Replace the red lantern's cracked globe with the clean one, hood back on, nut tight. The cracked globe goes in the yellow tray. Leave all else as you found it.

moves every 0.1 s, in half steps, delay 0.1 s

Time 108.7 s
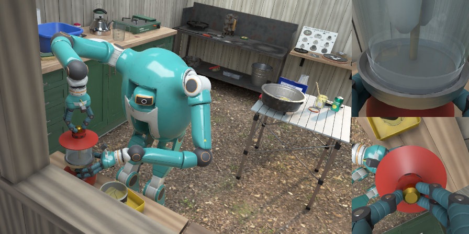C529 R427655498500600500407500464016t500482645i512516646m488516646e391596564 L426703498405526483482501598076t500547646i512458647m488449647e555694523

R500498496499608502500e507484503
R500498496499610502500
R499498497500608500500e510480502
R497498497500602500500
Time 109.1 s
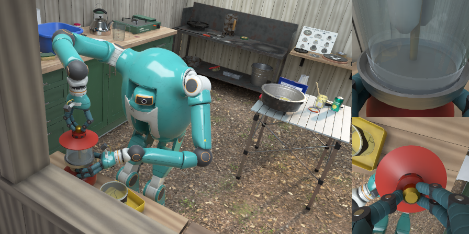C529 R427655498500600500409500541016t500482645i512516646m488516646e393592565 L426703498405526483482501598076t500547646i512458647m488449647e555693523

R497498497500564500500
R498498499500524500500
hold
hold
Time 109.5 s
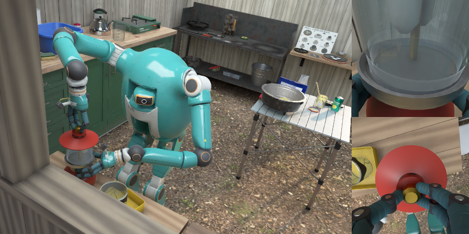C529 R427655498501600500425500566016t500482645i512516646m488516646e393591565 L426703498405526483482501598076t500547646i512458647m488449647e555693523

R498498499500498500500t500518492i500486494m500488495
R498498499500496500500t500506498i500495499m500496499
R498498499500494500500t500499500i500501500m500501500
R499498497500494500500t500498500i500502500m500502500
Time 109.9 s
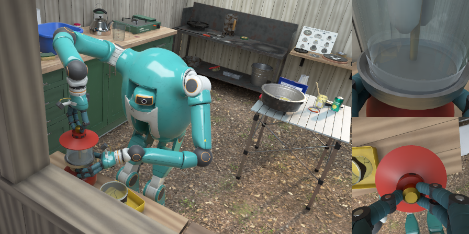C529 R427655498500600500423500564019t500481645i512517647m488517646e393591565 L426703498405526483482501598076t500547646i512458647m488449647e555693523

R499500497500492500500t500497500i500503500m500503500
R500500500500486500500t500497500i500504500m500504500
R500502500500476500500
R502502501500462500500i500503500
